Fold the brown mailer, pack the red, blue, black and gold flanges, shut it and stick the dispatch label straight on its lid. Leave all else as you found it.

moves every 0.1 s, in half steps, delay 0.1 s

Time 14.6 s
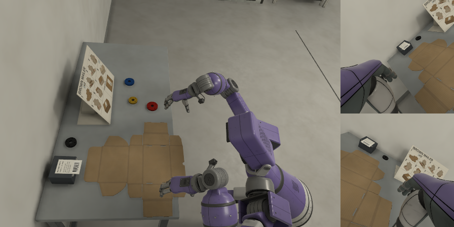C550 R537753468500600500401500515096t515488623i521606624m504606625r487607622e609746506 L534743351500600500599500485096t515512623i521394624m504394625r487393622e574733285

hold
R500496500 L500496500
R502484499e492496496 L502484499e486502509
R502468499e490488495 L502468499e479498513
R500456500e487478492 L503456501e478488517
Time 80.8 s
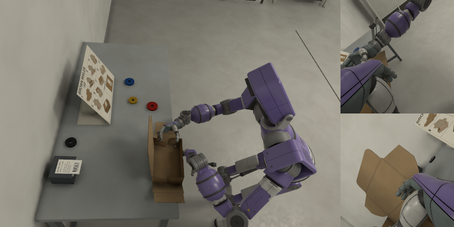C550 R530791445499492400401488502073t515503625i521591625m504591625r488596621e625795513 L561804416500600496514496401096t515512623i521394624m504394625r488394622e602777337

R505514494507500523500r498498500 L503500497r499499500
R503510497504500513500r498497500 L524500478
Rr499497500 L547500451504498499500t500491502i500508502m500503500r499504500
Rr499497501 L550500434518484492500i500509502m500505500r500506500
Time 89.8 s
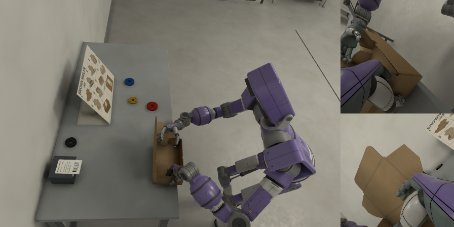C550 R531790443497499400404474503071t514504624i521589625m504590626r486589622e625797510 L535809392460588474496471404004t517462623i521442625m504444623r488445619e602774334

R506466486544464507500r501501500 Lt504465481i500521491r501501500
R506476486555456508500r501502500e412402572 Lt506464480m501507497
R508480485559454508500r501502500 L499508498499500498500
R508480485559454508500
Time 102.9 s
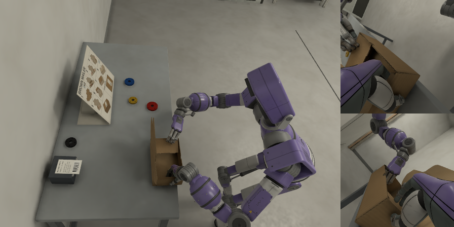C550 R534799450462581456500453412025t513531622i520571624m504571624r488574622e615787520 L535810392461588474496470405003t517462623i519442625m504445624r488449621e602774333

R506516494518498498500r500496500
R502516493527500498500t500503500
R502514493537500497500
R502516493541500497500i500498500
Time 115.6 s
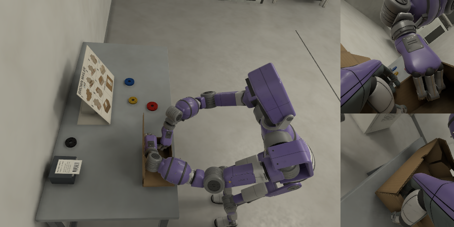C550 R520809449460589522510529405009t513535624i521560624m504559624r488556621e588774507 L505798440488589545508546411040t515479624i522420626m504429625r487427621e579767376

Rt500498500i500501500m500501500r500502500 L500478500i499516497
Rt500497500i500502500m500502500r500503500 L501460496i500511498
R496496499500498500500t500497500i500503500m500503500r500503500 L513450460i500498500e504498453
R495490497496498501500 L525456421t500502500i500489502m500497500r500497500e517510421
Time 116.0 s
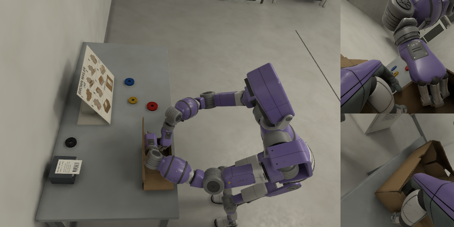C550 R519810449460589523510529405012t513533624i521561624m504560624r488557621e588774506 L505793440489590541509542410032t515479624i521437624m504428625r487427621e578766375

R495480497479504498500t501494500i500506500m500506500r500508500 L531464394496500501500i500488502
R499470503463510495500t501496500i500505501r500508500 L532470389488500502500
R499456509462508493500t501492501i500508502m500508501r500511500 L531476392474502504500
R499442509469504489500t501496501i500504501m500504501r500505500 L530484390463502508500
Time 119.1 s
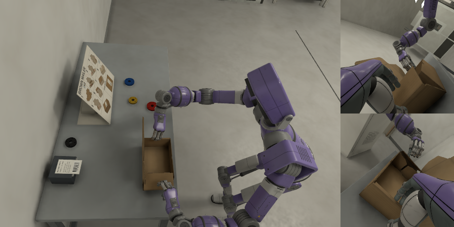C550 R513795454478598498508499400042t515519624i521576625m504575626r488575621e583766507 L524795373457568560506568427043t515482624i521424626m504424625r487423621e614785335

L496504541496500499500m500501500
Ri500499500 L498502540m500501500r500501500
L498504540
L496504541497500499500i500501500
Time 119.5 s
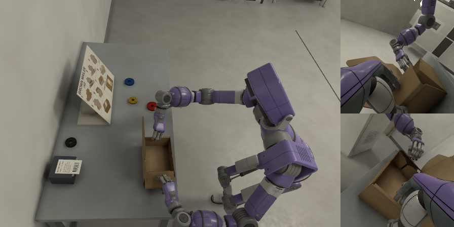C550 R514796455479598498508500400042t515519624i522575626m504575626r488575621e583767507 L523797383457569559506567426041t515481624i521425626m504425625r487424621e614786337

L496504541
L496504539494500500500t500498500m500502500r500502500
L495510529474500498500t501493499i500505499r500506500
L492512515455500498500
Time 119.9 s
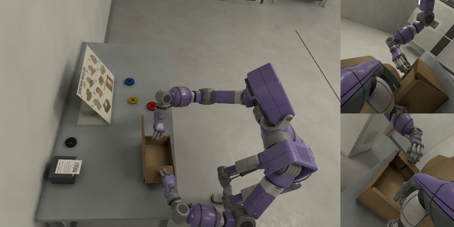C550 R514796455479598499508500400042t515519624i522575625m504575626r488575621e583767507 L522798391458572555507563423040t515481624i521425626m504426625r487426621e613788340

L498514507461500498500t501493499i500506499m500502499r500505500
L506522505474500498500
L504530505475500495500m500501500
L502534508467500494500t500497500
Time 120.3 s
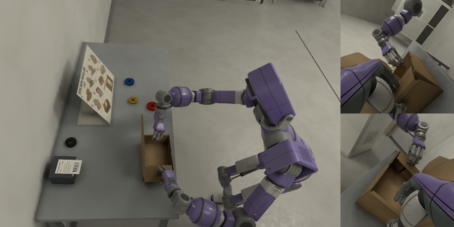C550 R514795455479598499508500400042t515519624i522575625m504575626r488575621e583767507 L522798392458583538507544411035t515475624i519422625m504428624r488432621e610783337

L501540510458500492500
L499546511453500492500t500496500i503511500
L498554507453500492500t500494499i503511500m500501500
L499566503460500492500t500491498i503512500m500502500
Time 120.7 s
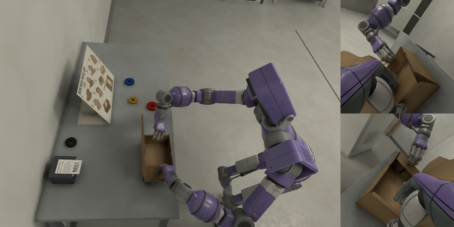C550 R514795455478598499508500400042t515519624i522575625m504575626r488575621e583767507 L522796392458589518508523403036t516477624i517423624m504428625r488432621e607779335

L494504500502500499500t500490497r500501500
L492506496508500498500t501488497i504512500m500502499
Lt501488497i503513499m500502499
Lt501489498i501511499m500502500r500502500
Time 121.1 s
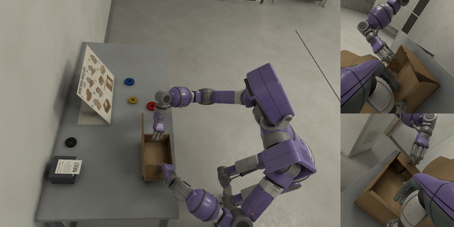C550 R513796455479598499508500400042t515519624i522575625m504575626r488575621e583767507 L521795393458589518508523403029t516473623i520427625m504431624r488433621e606778334

Lm500502500
Li501512498
L500510500t500488497i501513498m500502500r500502500
L500508500m500502500
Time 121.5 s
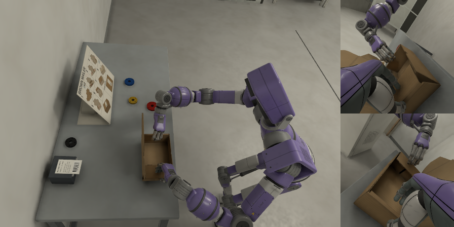C550 R514795455479598499508500400042t515519624i522575625m504575626r488575621e583767507 L521795393458589516508521403027t516472624i520427626m504433624r488435621e605777335

L502506499
L502506499
L500504500m500501500r500502500
L500504500t501495499i501507498m500500501
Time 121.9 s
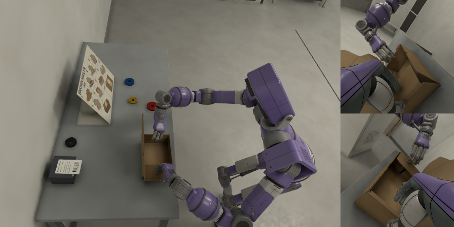C550 R514796455479598499508500400042t515519624i522575625m504575626r488575621e583767507 L521794392458589516508521403021t515470623i520432625m504435624r488436621e605777334

L500502500t501498500i501504499r500499500
L502504499t501500501m500501500r500502500
Lt501498500i500501500
Lt501497499i500502500r500502500
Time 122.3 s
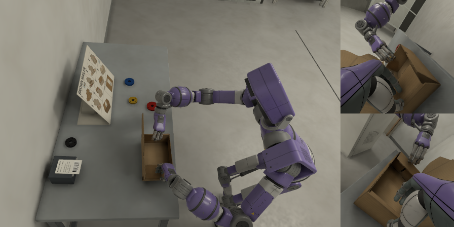C550 R514796455479598499508500400042t515519624i522575625m504575626r488575621e583767507 L521794392458590515508520402015t514466623i521438624m504435625r488438621e605777334

R500504500501500502500t500502500i499498500m500497500r500498500 L500504500t502496499
R512518505498498513500t500506499i499497499m500498499 L504496492501500497500t501499500i499500500m500499500r500498500
R524536509498498526500t500502500i500498500m500498500r500499500 L505488484503500495500t501504501i500497500m500498500r500495500
R521542506508498525500t500501500r500496500 L508480479t500514502i500489501m500492501r500489500
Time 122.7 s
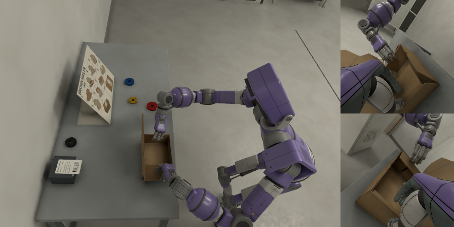C550 R515798455472596498509500400036t515522624i521572625m504573625r488574621e585768508 L522793391459590515508520402013t515465622i520439624m504435625r488438621e605777334

R510542499520498517500t501511498i500494499m500496499r500494500 L507478477501498496500t500515502i501488501m500491501r500488500
R503540495528498510500t500501500i500499500m500498500r500499500 L504488473
R501536496531498505500t500504500i500495500m500494500r500496500 L502502474504500499500t500501500i500499500m500499500r500499500
R501524496527494504500i500492501m500490501r500496500 L503512478519502500500t500503500i500498500m500498500r500498500
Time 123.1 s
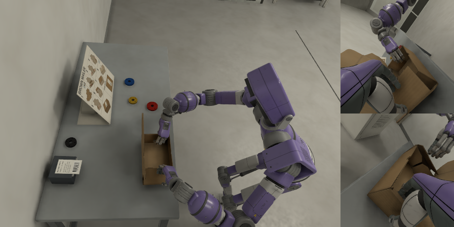C550 R516807456461591511510516402029t515527624i521570625m504570625r488570621e590773512 L523790386461591516509521403038t515480625i521426625m504426626r488426621e605774331

R501518497522488503500i500496500m500495500 L503516482537500503500t500501500i500499500m500499500r500499500
R500510500513490502500t500503501i500495500m500495500r500495500 L501520485545500504500t500504500i500496500m500496500r500496500
R500504500i500495500m500494500r500496500 L500522485545498504500t500502500i500499500m500499500r500498500
Rt500504500m500495500r500495500 L500522485545498504500t500503500i500497500m500497500r500497500
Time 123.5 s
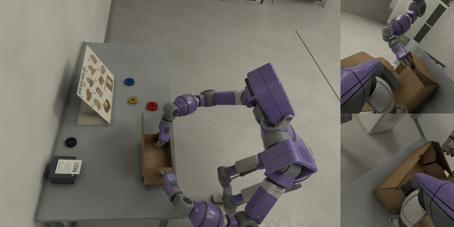C550 R516810456458588521515530406020t515528625i521563625m504563625r488564621e588772509 L524793383459583539508545411042t515482624i521424625m504424626r488424621e611779331

Rt500506500i500494500m500494500r500495500 L502522487545500504500
Rt500506500i500494500m500494500r500495500 L501514491530500503500t500502500
Rt500505500i500494500r500495500 L499506498t500501500i499500500m500500499
Rt500505499i500496499m500498499r500494500 L498502513i500501500m500501500
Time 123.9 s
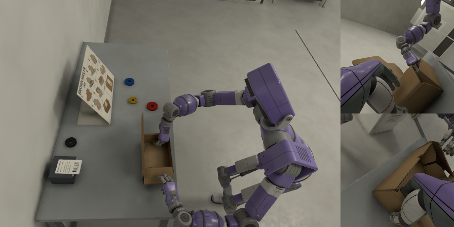C550 R516810456459589521515529406009t515533625i521557626m504555626r488558621e588772509 L524796382457569559507567426047t515484624i521422625m504422626r487422621e615786337

Rt502520493i499488495m500495497r500493500 L498504526t500499500r500501500
Rt504535483i498480490m501491494 L498504532
Rt505541477i498475487m501488493 L497504530t500498500i500501500m500501500r500502500
Rr501494497 L497504530498500501500t500495500i500502500m500502500
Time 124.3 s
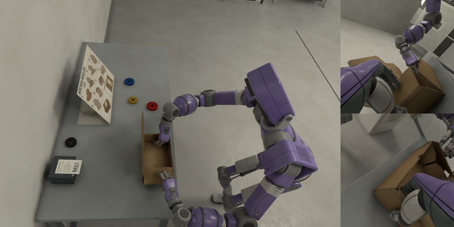C550 R516810456459589521515529405004t517536624i524556626m504554625r488551622e588772509 L523797387457569558507567426045t515483625i521423625m504423626r488423621e615787339

Ri496474487m500488494r501494497 L498502532t501491498i500505499m500503499r500502500
L498502532t501486497i500508499m500504499r500506500
L498504532497500499500t501490498i500506499
L498504532t501495500m500503500r500506500
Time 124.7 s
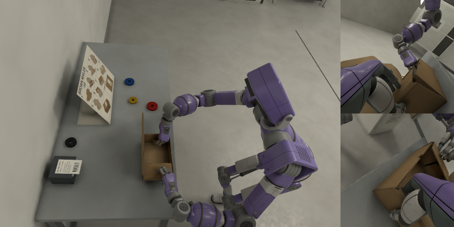C550 R517810456459589520515529405004t516536624i520556626m503554625r488550621e588772509 L523797393457570558507566425030t515473623i521429624m504427625r488427621e614789341

L497504530t500503501i500500501r500504500
L498502520r500503500
Lt500501500i500501500m500501500r500503500
Lt501500501i500501500
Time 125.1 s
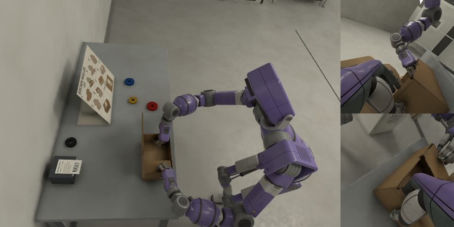C550 R517810456459589520515529405004t516536624i520556626m503553625r488550621e588772509 L522798398457570557508565425030t515475623i521430625m504429625r488432621e613790344

Lt501500501
L500502500498500501500i500499500
L495508506479502498500t501501500m500499500r500499500
L489514512457504497500t500502500i500499500r500496500
L493514511459502496500t500503500i500499500r500494500
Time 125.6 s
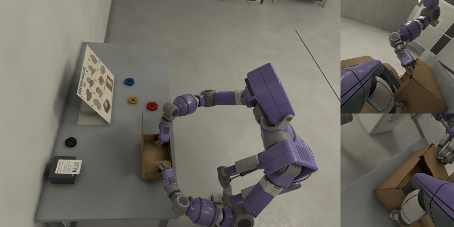C550 R517810456459589520515529405004t516536624i520556626m503553625r488550621e588772509 L522799399458574553507561421031t515475624i521429625m504429625r488434621e612789343

L502514506474500498500t500501500m500501500r500497500
Rt503539478i499473486 L505512503479500498500t501495499i500502500m500500501r500503500
L502510506474500498500t501491499i500504500m500501500
L501508508465500496500
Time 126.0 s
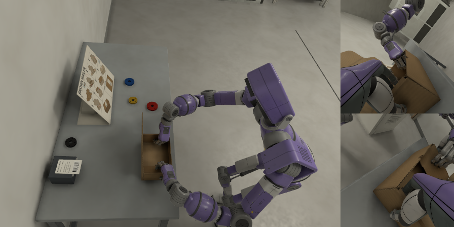C550 R517810456459589520515529405004t516536624i520556626m503553625r488550621e588772509 L522802399460585534508540409034t515477624i521428625m504429625r488430621e608784340

L501510508459500496500t501493499i500504499m500502499
L499510504463500497500t502493499i500505499m500502500r500501500
L501512502472500498500t502492499i500505499m500502500
L501518497t502491498i500505499m500502500r500501500
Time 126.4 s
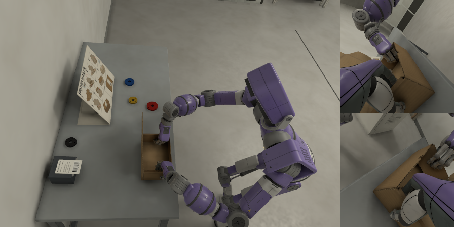C550 R517810456459589520515529405004t516536624i521556626m503553625r488550621e588772509 L522804400462592511508515401025t514472624i521432625m504431625r488433621e603780340

L501520496500502500500t502490497i500505499m500503499r500502500
L502518493508502499500t502490497i500505499m500503499r500502500
L500508494515500500500t501491497i500505499m500503499r500502500
L501502496519500500500t502491498i500505499
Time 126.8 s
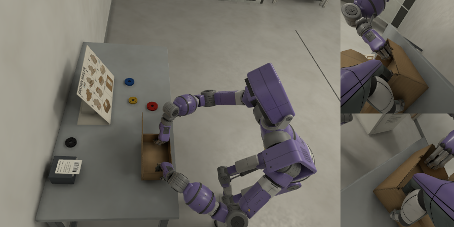C550 R517810456459589520515529405004t516536624i521556626m503553625r488550621e588772509 L522807399462592507508511401016t515466622i521436624m504434624r488435621e603780340

L501498496523500501500t502491498i500505499m500502500r500501500
L501496496526500502500t502490498i500505499m500502500r500501500
L499494496528500504500t502489497i499507498m500503500r500503500
L499494498530500503500t502488496i499507498m500503499r500504499
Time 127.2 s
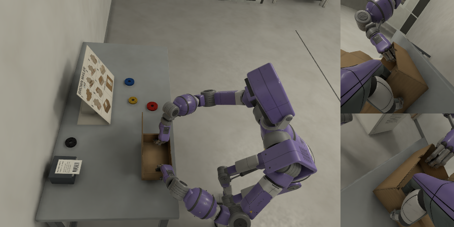C550 R517810456459589520515529405004t516536624i521556626m503553625r488550621e588772509 L522807398462590521508525404010t515463622i521439624m504436624r488436622e606782339

L499494498528500502500t502487495i499508498m500504499r500505498
L500500500506500500500t503485495i500507498m500504499r500506498e503498497
L499506503481500500500t504484494
L497510505460500498500t504483494i500508497m500504499r501506498
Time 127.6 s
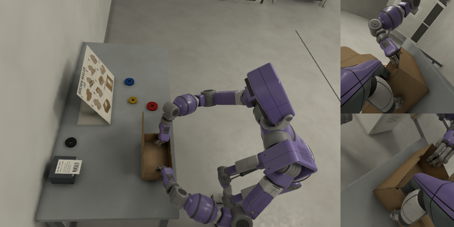C550 R516810456459589520515529405004t516536624i521556626m503553625r488550621e588772509 L522807398461586533507539408007t514462622i520442624m504438624r487436622e609784339

L501516508449500497500t504482493i500509497m501505499r501506498
L501524510444500497500i500510497
R499502498 L501528510446500494500t504482492i499511496m500505498
L501526508449500493500t505481492
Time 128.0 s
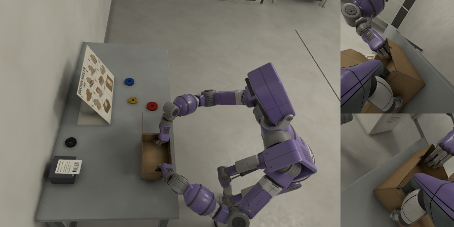C550 R517810456459589521515529405004t516536624i521556626m503553625r488550621e588772509 L522808398462592502508505400004t514460622i521442624m504440624r488440621e602778339

Rt502540478r501496498 L500520506458500494500t505479491i499512495
L499516503469506495500t505477490
L500512500478512497500t505475489
L501510497487510498500t505473487i500514495m501503499r500501500
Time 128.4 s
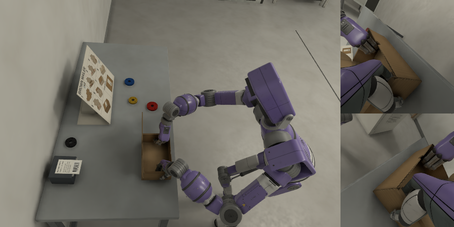C550 R517810456459589520515529405004t515536624i521556626m503553625r488550621e588772509 L522809398464590475506476403004t514462622i520443623m504443622r488443620e594774344

Lt505472487
Lt505471486i500516494m500504499
Lt505470485i500517493r500501500
Rt501533485i499478490m502491496r500497499
R498498501502502499500t500513496i500491497m501497499r500499499 Lt505468483i500519492m501505498r500501500
R499496503500504500500t500499500i500501500m499500500r500501500
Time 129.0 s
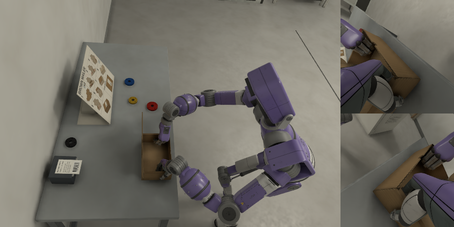C550 R517810456459589520515529405004t515536624i520556626m503553625r488550621e588772509 L522809398463589472502470404004t515461623i520442624m504443623r488444620e593773344

R497486505483510499500i500501500m499501500 Lt505467482m501506498r500502500
R499472509463514497500t500501499i500499499m500499499 Lt504466481i497520492
R497454509460512492500t500501499i500500499m500500499 L503514497
R496440508467506489500t500498500i500502500m500501499r501500499 Lt503464480r500502500
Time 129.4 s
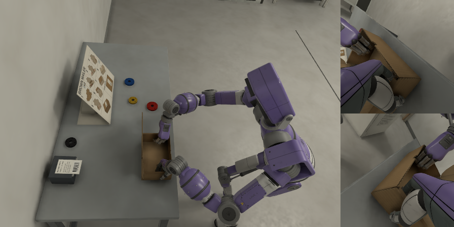C550 R517807456461592511510516402008t516534624i521558626m502556626r487553622e590773511 L522809398463589472502471404004t517462623i523442624m505443623r488446620e593773344

R495418504482504483500t500492500i500509500m500509499r501509498
R495404497493502473500t499496500i500504500m501506499r501506498
R491422459487500473500t499494500i500506500m501508500r500510500 Li499520491m500507497r500503499
R487454418474498479500t500492500i500509500m501510501r500510501
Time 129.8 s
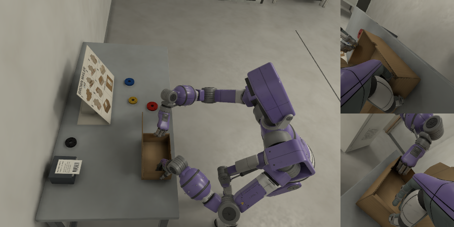C550 R517791456474596498507500400019t515529624i521563625m502562625r488560621e586767511 L522809399463589472502471404004t515461623i520442624m505443623r488446620e593773345

R484484396467500483500r499511501
R480496391466500486500m501506500 Lt506466481i504520491r501501499
R480502391466500486500
R479504389467500488500 Lr501502499
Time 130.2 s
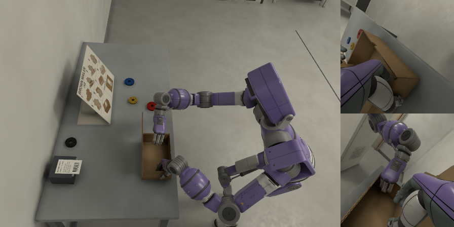C550 R515785439486597480507481402035t515522624i521571625m503571625r488571622e579766497 L522809399463589472502471404004t514461623i516442624m504443623r487446620e593773345

R475512397474502491500
R473520404482502495500
R475526422
R478528444
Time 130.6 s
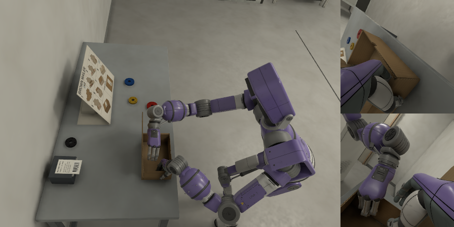C550 R511786415495591460504460408037t515521624i521572625m504572625r487573622e575765480 L522809399463589472501471404004t514461623i517442624m504443623r488446620e593773345

R485532467 Lt505466481r500503499
R491532484
R494522495
hold
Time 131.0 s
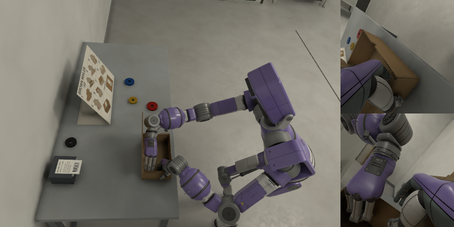C550 R507793405495591458504458409037t515521624i521572625m504572625r487573622e573762472 L522809399463589472501471404004t514461623i517442624m504443623r488446620e593773345

R497502499500500500500
hold
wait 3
Li503521490r500504498
hold
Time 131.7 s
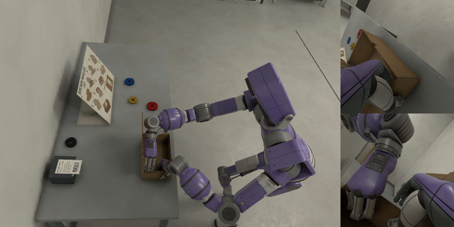C550 R507794404495591458504458409037t515521624i521572625m504572625r487573622e573762471 L522809399463589472501471404004t514461623i517442624m504443623r488446620e593773345

Lt504466481i502520491
L500512494499500498500i499517493
hold
R497502499 Li500519492m500507496
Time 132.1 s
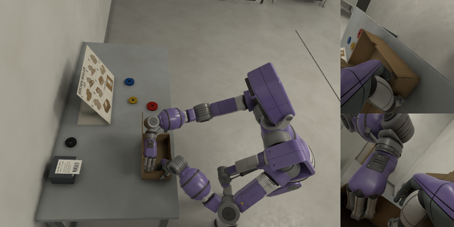C550 R507794404495591458504458409037t515521624i521572625m504572625r487573622e573762471 L522809399463589472502471404004t516461623i520442624m504443623r487447620e593773345

R498504501 Lt501472486i499513495m500505497r501502499
R499510503 Lt499479491i499508497m500502498r501501500
R499516504 Lt498485495i499505499m499500500
R501520502 L503514495t497489496i499505499r500501500
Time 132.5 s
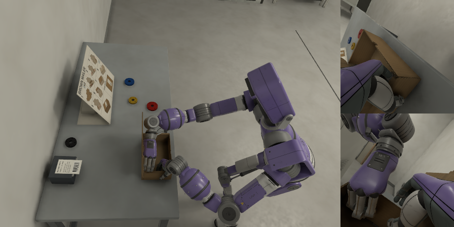C550 R507795405495591458504458409037t515521624i521572625m504572625r487573622e573762471 L522809399463589473502471404004t516461623i522441624m504443623r488447620e593773345

R500520500 Lt498492497i499504499m500500501
R500526500 Lt499493498m500499501
R500528500 Lt499494498i500504499
R500530500 L499510496t500494498i500503499m500499500r500500499
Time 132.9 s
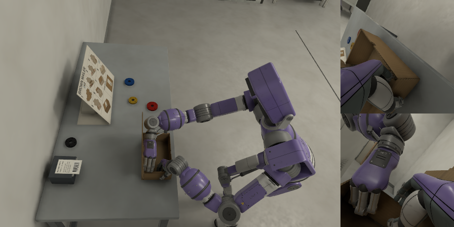C550 R507797405494590456504457410039t515521624i521576625m504572625r487573622e574763471 L522809398463588472502471404006t514463623i521440625m504442624r488446620e593773344

R500532500504500499500i501493500 Lt500494498r500499500
R500532500i501490499 Lr500498501
R500532500i501488499 Lt499494498r500497501
R501534497i500486499 Lr500498501
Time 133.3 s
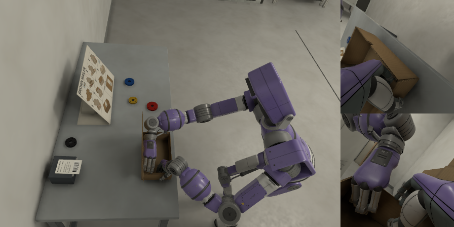C550 R507798405494589455504455411041t515521624i521580626m504572625r487573622e574763470 L522810398463589472502471404008t514464623i521440625m504441624r488446620e593773344

R502534499i500484499
Ri500483499
Ri500481498 Lt500495499
Ri500480498
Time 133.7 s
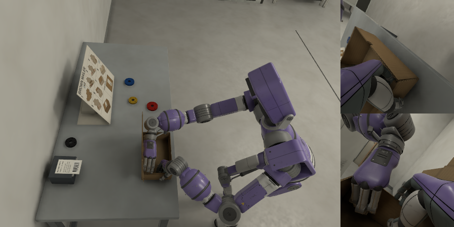C550 R507798405494588454504454411041t515521624i521580626m504572625r487573622e574763470 L522810398463589472502471404008t514464623i521440625m504441624r488444621e593773344

R500526500i500479497
R500510500i500478497
R500498500i500479496
R502490499i500484496 Lt501496499
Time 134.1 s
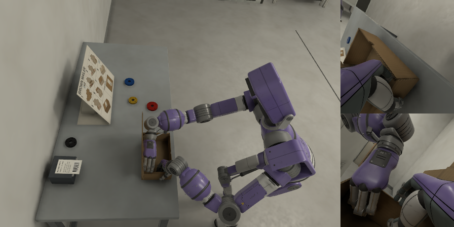C550 R507797405495589454504454411037t515521624i521572625m504572625r487573622e574763471 L522810398463589472502471404008t514463623i521440625m504441624r488444621e593773344

R501486502i499487497
Ri500503501
R500496500i500513503
Ri500513502
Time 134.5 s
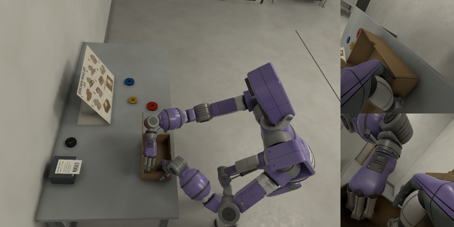C550 R507794405495590457504457410030t515521624i521558623m504572625r487573622e573763471 L522810398463589472502471404008t514463623i521440625m504441624r488444621e593773344

R500500500i500509501
hold
R499498504
R503476530 Lt500499500i500501500
